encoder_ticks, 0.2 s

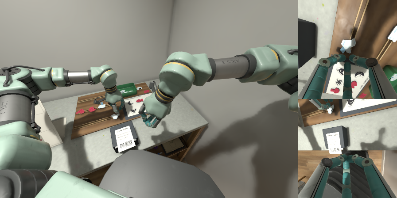R joints 110 11 -91 118 -98 77 -6, 336 98 200, -1 33 -94, 3 -94 -33, 0, tips 0 -9 147, 5 3 144, -8 1 146. L joints 102 60 -108 111 -117 96 106, 450 331 72, 0 0 -100, 9 100 0, 12, tips 0 14 146, 12 -7 147, -12 -7 147. Torso joints 297. Base. Camera 106 26 539, 71 21 -67, 28 -96 0
3298,2173,1017,3393,928,2923,1982,0,0,-9,147,5,3,144,-8,1,146,3209,2732,815,3310,722,3140,3250,12,0,14,146,12,-7,147,-12,-7,147,297,0,0,2048

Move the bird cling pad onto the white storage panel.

3298,2173,1017,3394,928,2923,1982,0,0,-5,145,4,0,144,-2,1,144,3209,2738,813,3314,720,3141,3248,12,0,14,146,13,-7,147,-12,-7,147,297,0,0,2048
